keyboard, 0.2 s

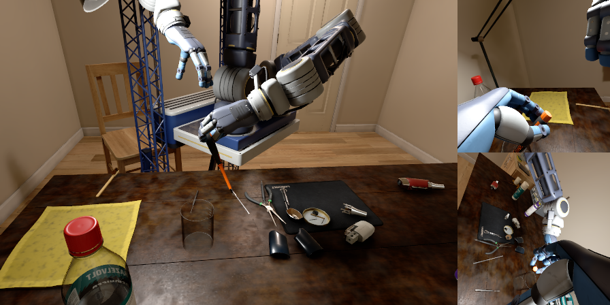R -81 132 647, 0 100 0, 78 0 -62, 81, tips 13 -10 103, 18 89 104, 3 90 105, -11 90 102. L -37 226 529, -51 76 41, 72 12 68, 12, tips 12 -26 105, 20 -50 106, 6 -52 105, -9 -35 47. Camera 452, 1 45 89, 100 -3 0

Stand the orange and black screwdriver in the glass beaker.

L> a15 r12 s18 i5 q2 j6 x12
